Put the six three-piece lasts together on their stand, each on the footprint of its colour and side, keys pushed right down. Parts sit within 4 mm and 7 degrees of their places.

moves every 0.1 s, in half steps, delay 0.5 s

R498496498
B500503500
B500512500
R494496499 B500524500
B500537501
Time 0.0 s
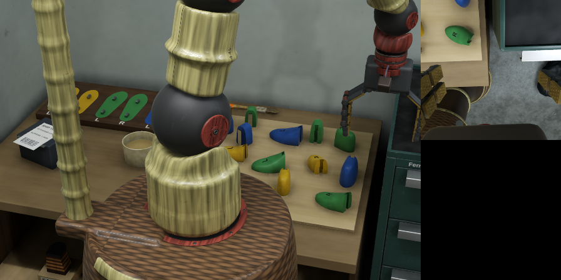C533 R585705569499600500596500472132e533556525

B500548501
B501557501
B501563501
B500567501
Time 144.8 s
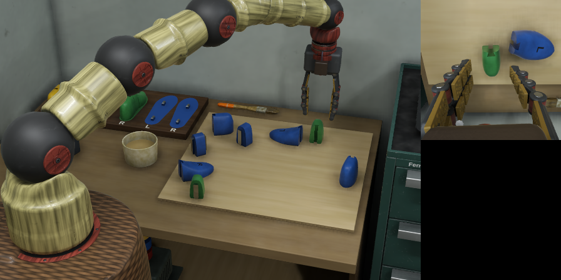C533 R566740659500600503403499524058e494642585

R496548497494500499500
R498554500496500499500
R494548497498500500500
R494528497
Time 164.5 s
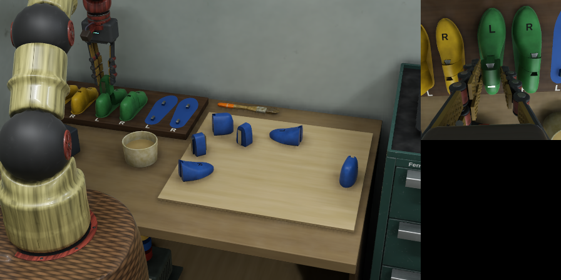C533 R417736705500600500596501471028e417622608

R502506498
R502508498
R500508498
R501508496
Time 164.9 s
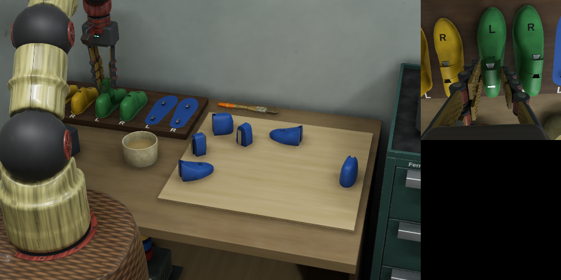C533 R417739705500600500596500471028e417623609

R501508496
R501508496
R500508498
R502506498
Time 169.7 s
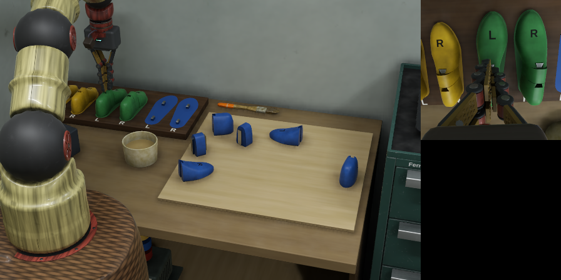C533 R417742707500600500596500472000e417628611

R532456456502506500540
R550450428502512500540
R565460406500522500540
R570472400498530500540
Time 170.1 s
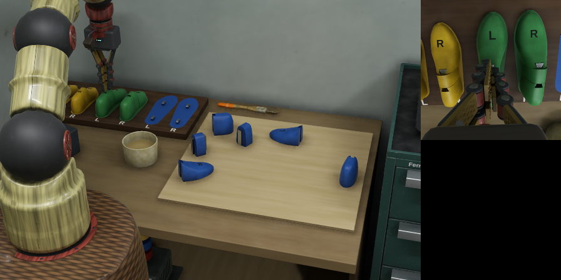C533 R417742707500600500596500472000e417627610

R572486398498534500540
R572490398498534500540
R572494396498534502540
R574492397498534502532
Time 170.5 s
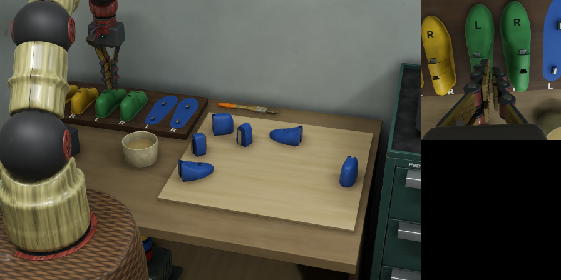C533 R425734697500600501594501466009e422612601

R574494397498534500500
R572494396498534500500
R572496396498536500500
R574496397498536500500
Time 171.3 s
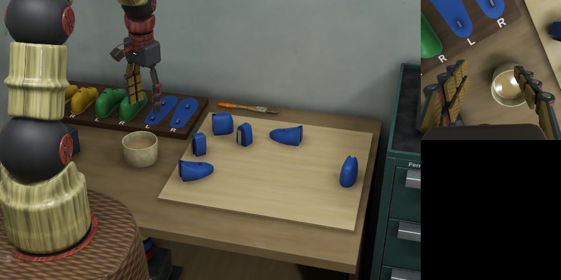C533 R453731655499600501567501426071e436590577

R557526419498520500500
R545534437498512500500
R527532463
R513524481
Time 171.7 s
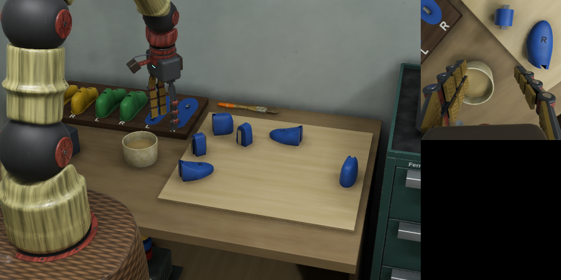C533 R468732634498600501547501412071e442585565

R501512494
hold
hold
hold
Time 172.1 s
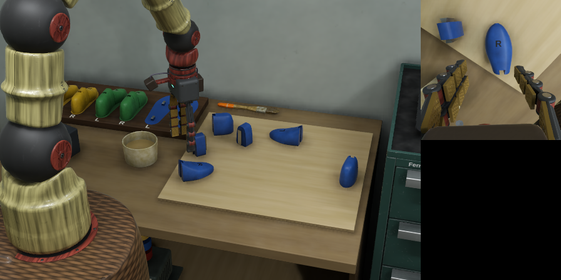C533 R479738619499600501535501406071e448586562

hold
hold
R500498500
R498498500
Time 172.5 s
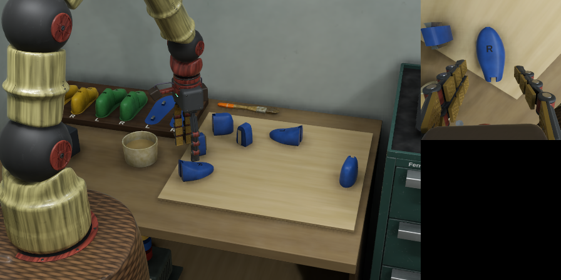C533 R480740618499600500535501406072e448587563

R498498500
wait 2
R500508498
R500520498
R498538498
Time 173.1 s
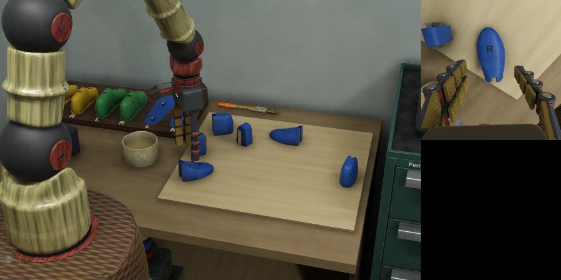C533 R480740618499600500535500406072e448587563

R498548498500498498500
R498552498
R500546498
R500532498
R500520498
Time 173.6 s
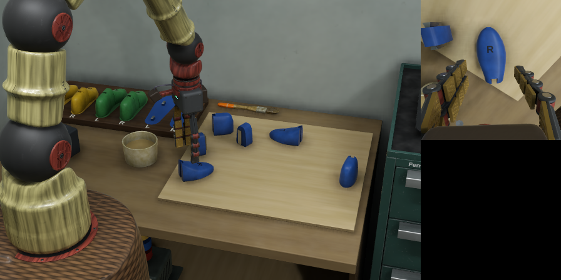C533 R480744618499600500535500407072e450589565

R498508498
hold
hold
hold
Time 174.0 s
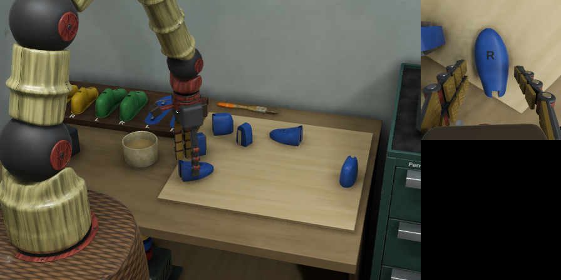C533 R480754618500600500536500407072e452596570

R500496498500500500460
R500496500500500500460
R500496500500500500460
hold
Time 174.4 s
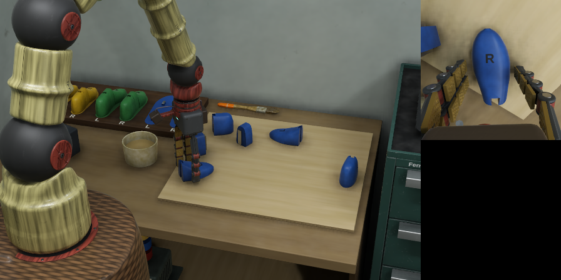C533 R479756618500600500536500407071e453596571

hold
R500498498502500500460
R500498498502500500460
R498498498500500500460
R498498498500500500490
R498498498500500500490
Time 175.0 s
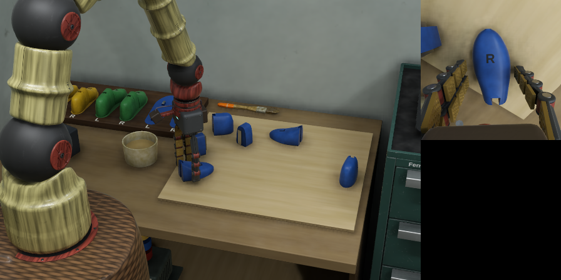C533 R479756618500600500536500407067e453596571

R500498498500500500490
hold
R500488498
R500470498
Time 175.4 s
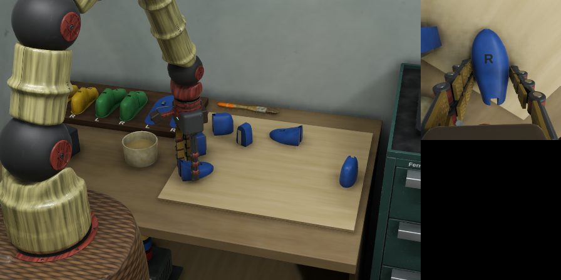C533 R479756618500600500536500407056e453596571

R499442504
R496418512
R495408536500494500500
R495418566500484500500
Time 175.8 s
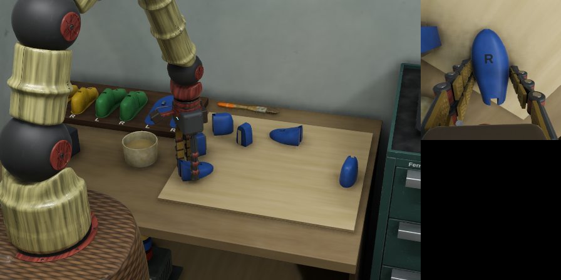C533 R480756618500600500536500407055e453596571

R494438594500472500500
R493456614500462500500
R492470624500456500500
R492478626500454500500
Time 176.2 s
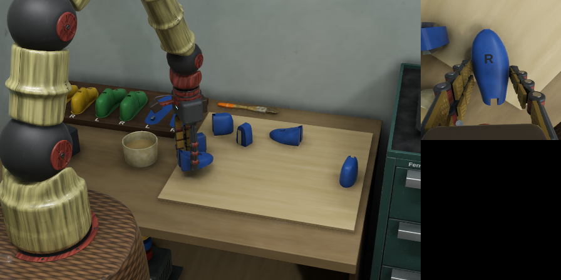C533 R479744620500600501537501407055e448588565

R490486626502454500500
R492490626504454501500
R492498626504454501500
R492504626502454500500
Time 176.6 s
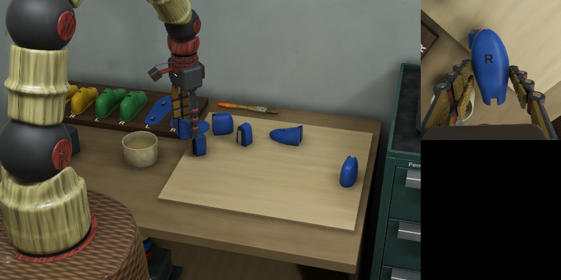C533 R478733640500600500556500417055e446591573

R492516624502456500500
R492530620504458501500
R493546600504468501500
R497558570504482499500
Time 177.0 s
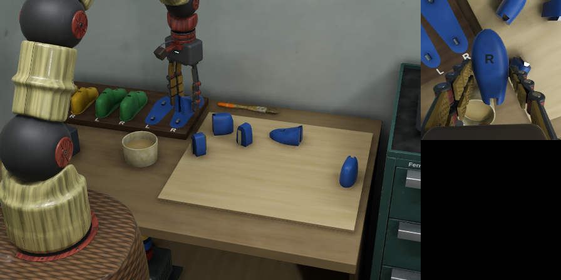C533 R477731666499600499580500440055e446602588

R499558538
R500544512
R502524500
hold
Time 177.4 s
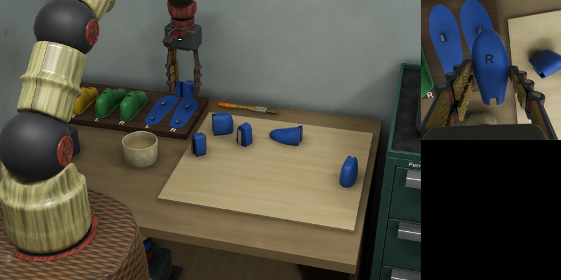C533 R475736692499600499594501467055e447622603

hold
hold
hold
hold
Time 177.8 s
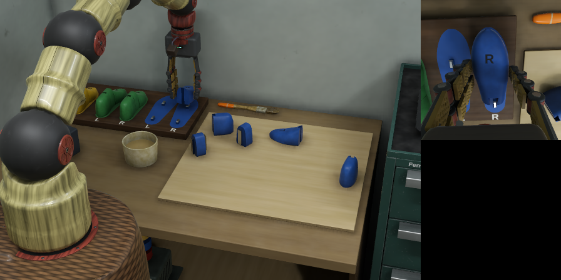C533 R474747700500600500596500472054e447632608

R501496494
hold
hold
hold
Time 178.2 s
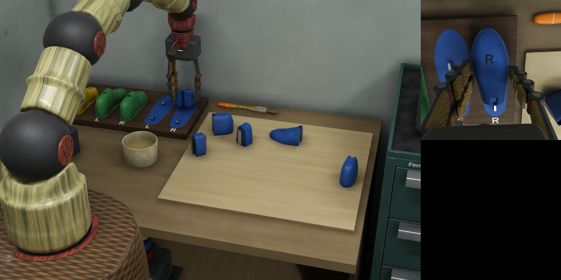C533 R474748700500600500596500471054e447632608

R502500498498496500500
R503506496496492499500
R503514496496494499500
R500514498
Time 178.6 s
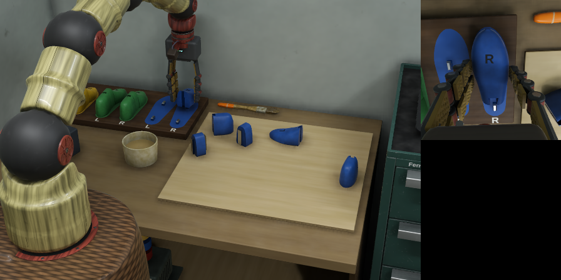C533 R475748699500600500596500471054e447632608

R500514498
R500512498
R501506496
hold
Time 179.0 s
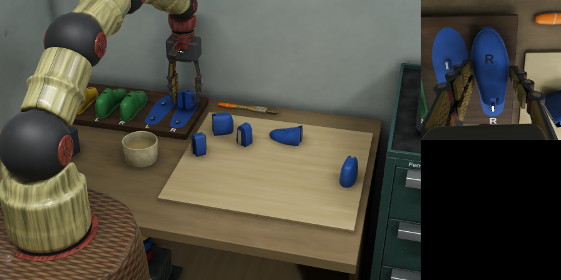C533 R475750699500600498597500475054e447634609

hold
R501498496500500500511
hold
hold
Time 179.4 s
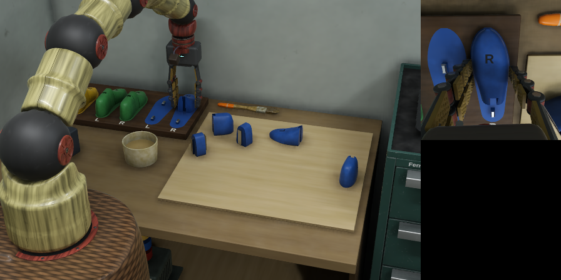C533 R475753700500600498597499475055e447637609

hold
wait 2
R500486498
R500472498
R503452494
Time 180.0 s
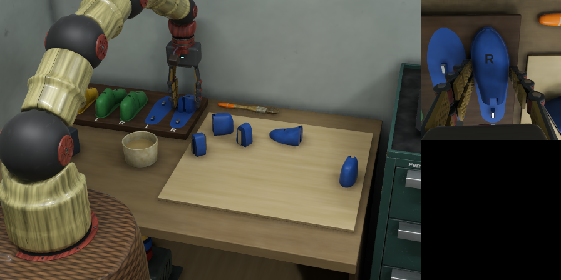C533 R475753699500600498597499475058e447637609

R508436489500498500500
R514436484500486502500
R521450477500466502500
R526472467500446502500
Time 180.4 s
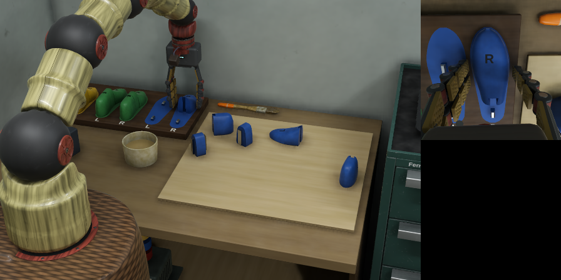C533 R475752700500600498597499475066e447635609

R529480465500432500500
R531484466500428500500
R531486466502426500500
R531490464502424502500
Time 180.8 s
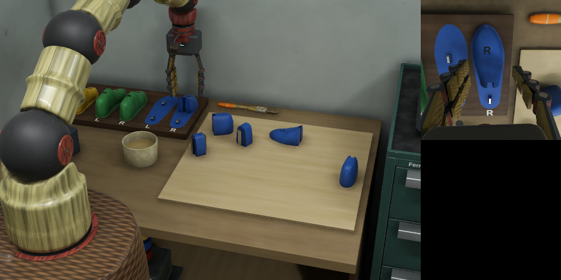C533 R477741698500600498598500481066e448627606

R531492464500424502500
R533494464500426500500
R531494466500426500500
R529496463500424500500
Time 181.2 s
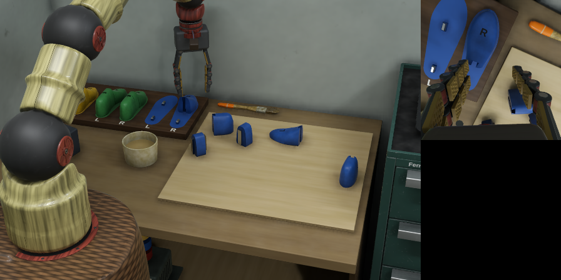C533 R483737691500600499596500528066e451621601

R529496463502424500500
R529498463502424500500
R531498466500426498500
R530502468500432498500
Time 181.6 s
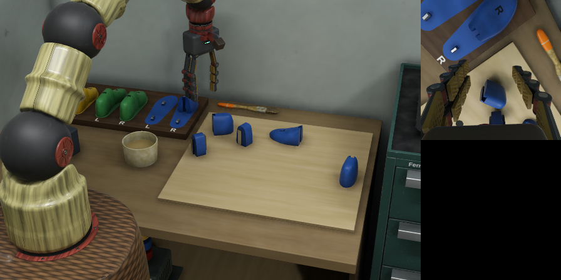C533 R489737684499600499568501573066e454617597

R528506467500444500500
R524510471500460500500
R515514480500480500500
R508512487
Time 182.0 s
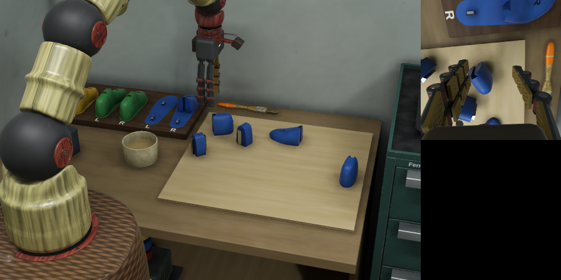C533 R495736677499600500520500598066e457614593

hold
hold
R498496498
hold
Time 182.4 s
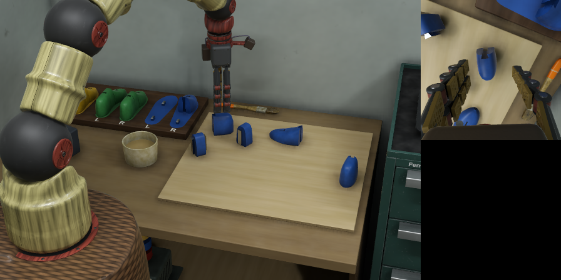C533 R501739671499600500484500599066e460614591

hold
hold
R496496499
hold
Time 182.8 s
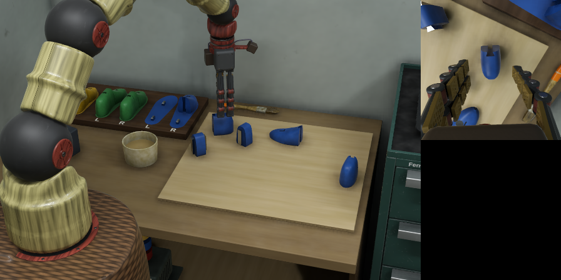C533 R501740670499600500484500599066e460614591

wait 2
R500510498
R500526498
R499546496
R500552498
R498544498
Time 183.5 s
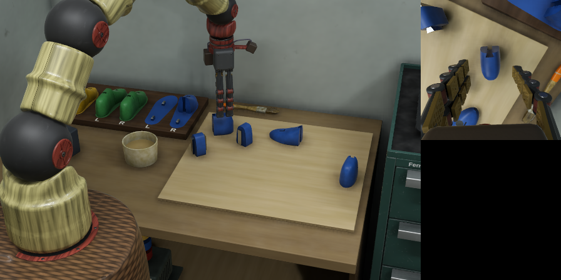C533 R501740671499600500484500599066e460614591

R500526498
R498508498500498498500
hold
R498496500500500500500
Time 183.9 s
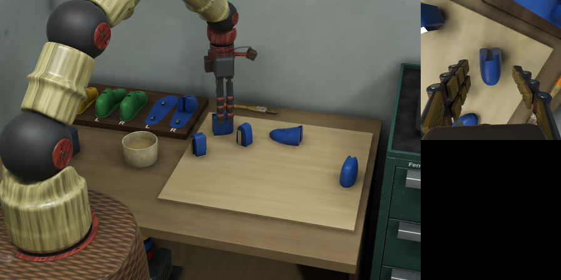C533 R501749670499600499484500599066e461619593

hold
hold
R500496498500500500460
R498496498500500500460
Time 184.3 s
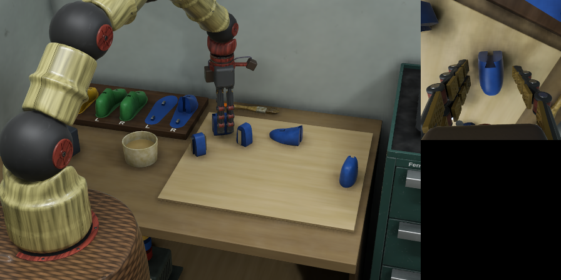C533 R501753670500600499483501599066e462621594

R498496498500500500460
R498496498
R498496498500500500460
R498496498500500500460
R498496498500500500460
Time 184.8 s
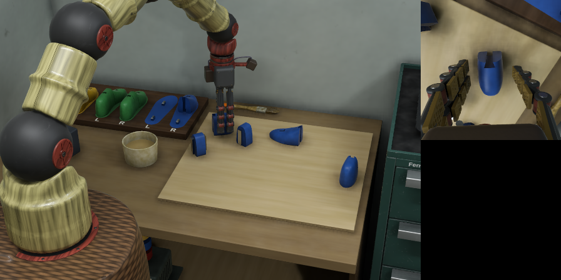C533 R501753671499600499484501599066e462622595

R500496498500500500490
R500496498500500500490
R500496498500500500490
R496494497
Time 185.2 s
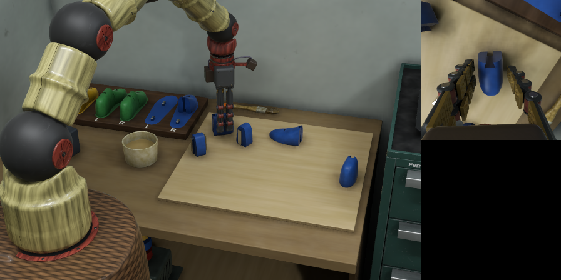C533 R501753671499600499484501599040e462622595

R490484501500504498500
R483474504502512498500
R475470505500532500500
R469474506500554500500
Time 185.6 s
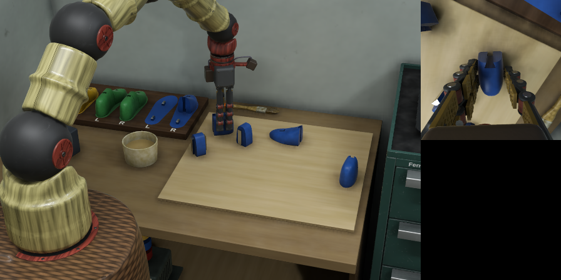C533 R501753671499600499484501599038e462622595

R464478509500568500500
R464480509500574500500
R465482506500576500500
R463482507500576500500
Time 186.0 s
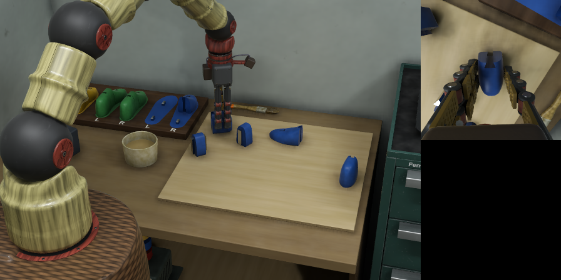C533 R499750671500600500490500599037e460619594

R463482507500576500500
R465484507500576502500
R465486507500576502500
R463486507500576500500
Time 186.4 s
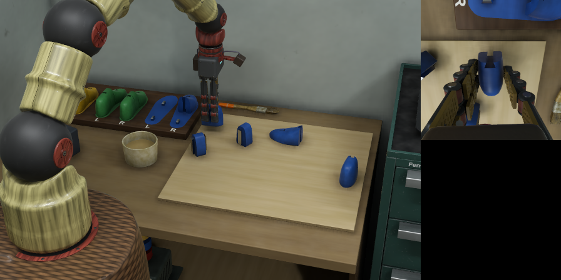C533 R492746673500600499537501593037e456616594

R463486507500576500500
R463486507500576500500
R465488507500576500500
R465490507502570500500
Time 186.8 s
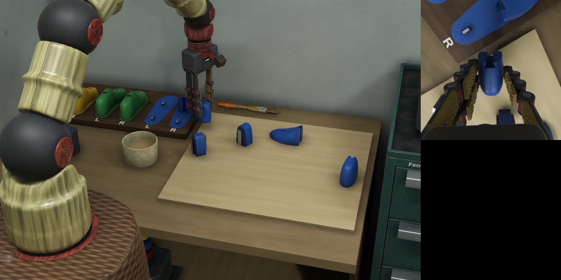C533 R485744675499600499580501560037e452614595

R465494507502558500500
R465500506500542502500
R477508505500522502500
R488516502500508500500
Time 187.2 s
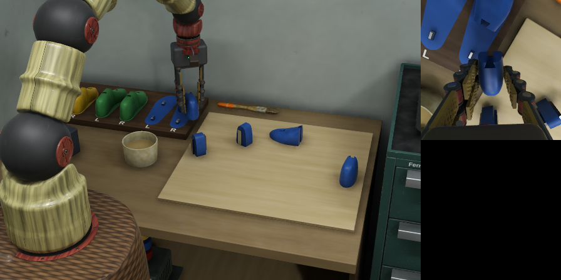C533 R477742677500600499599500510037e447612595

hold
hold
hold
R501496496
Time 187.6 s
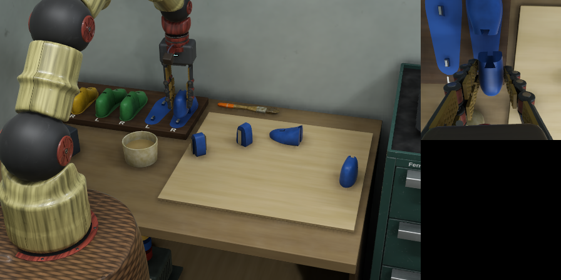C533 R470742679499600499596500473037e444613596

hold
hold
R502496498
hold
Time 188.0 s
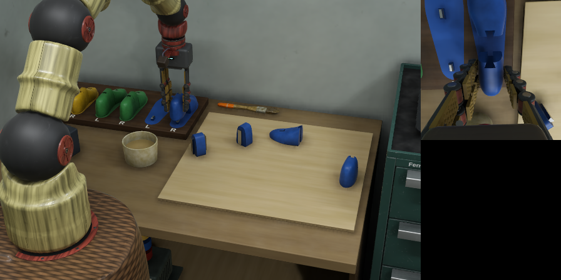C533 R469744680500600499596500472037e444613597

R503496496
hold
hold
hold
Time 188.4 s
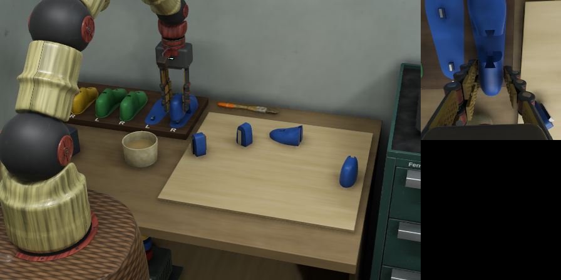C533 R469744679500600499596500472037e444613597

R500504498502502500500
R500512498
R500516498
R502514498502500500500
R500514498
R501514496
